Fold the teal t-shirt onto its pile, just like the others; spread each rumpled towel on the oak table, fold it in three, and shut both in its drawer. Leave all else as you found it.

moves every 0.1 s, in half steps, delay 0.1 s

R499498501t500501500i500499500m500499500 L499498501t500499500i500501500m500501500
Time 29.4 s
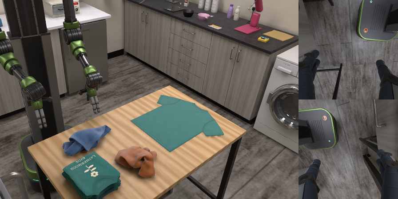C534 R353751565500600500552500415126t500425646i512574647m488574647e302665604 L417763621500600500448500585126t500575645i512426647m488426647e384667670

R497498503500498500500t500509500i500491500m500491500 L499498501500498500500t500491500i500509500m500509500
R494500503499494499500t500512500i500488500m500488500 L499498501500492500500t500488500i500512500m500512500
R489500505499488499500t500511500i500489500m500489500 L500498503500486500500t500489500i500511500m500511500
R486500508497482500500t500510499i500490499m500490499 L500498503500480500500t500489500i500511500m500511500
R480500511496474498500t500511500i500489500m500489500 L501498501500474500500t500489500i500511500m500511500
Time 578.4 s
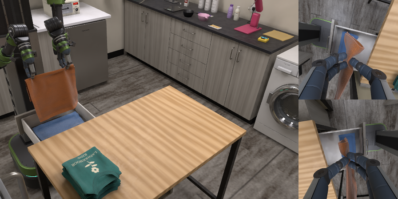C534 R348692580500600500436500577000t500493646i512505647m488506647e279695620 L385691611500600500576500436004t500511645i512489647m488492646e358694684

R498544501e509556496 L499544503e502556492
R498530501e511542495 L499530503e502542489
hold
hold
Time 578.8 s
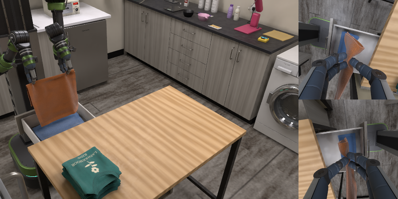C534 R348699580500600500436500577000t500493646i512505647m488506647e280703619 L385699611500600500576499435004t500511645i512489647m488492646e359703683

hold
hold
hold
hold
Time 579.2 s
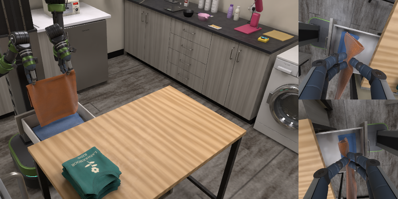C534 R348700580500600500436500577000t500493646i512505647m488506647e280704619 L385700611500600500576500436004t500511645i512489647m488492646e359704683

hold
hold
hold
hold
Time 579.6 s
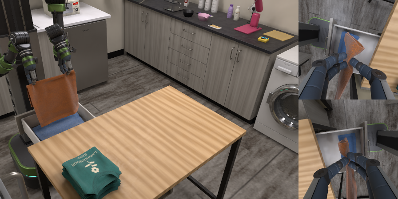C534 R348700580500600500436500577000t500493646i512505647m488506647e280704619 L385700611500600500576500436004t500511645i512489647m488492646e359704683

hold
hold
R503498498 L503500498
R509500492 L507502493
R516500484 L514506485500502500500
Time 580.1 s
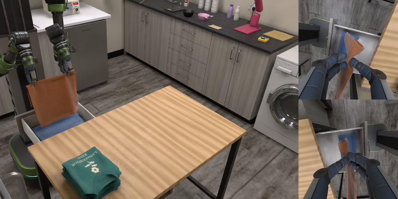C534 R348700580500600500436500577000t500493646i512505647m488506647e280704619 L385700611500600500576500435004t500511645i512489647m488492646e359704683

R524502479 L521508481
R529502472500498500500 L526510475
R534504469 L529512472500502500500
R535504466 L531514471
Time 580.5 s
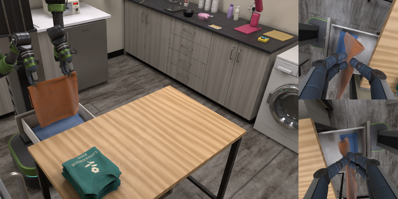C534 R351700577500600500436500577000t500493646i512505647m488506647e284704617 L388701608500600500576500435004t500511645i512489647m488492646e360704681

R535506466 L531514471500504500500
R533508467500498500500 L530516470
R533510467 L530518470
R533512467 L532520468499502498500
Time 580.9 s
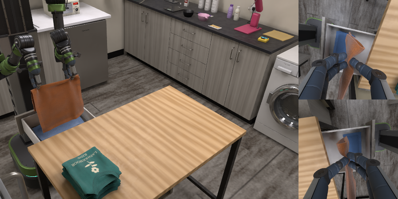C534 R357701571500600500435500576000t500493646i512505647m488506647e289703614 L393703603500600500575500434004t500511645i512489647m488492646e361703678

R532514466 L529522468
R531518467 L529524468
R529520468 L529526468
R529524468 L529526468
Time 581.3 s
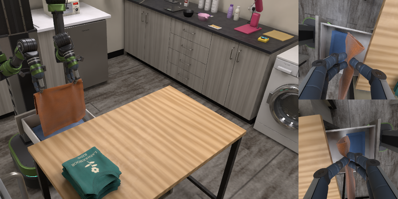C534 R362704565499600501435499576000t500493646i512505647m488506647e292702611 L398707598500600500574500433004t500511645i512489647m488492646e363703675

R527524469 L529526468
R526524470 L527526472
R523522474 L523524474
R518518480 L518520480
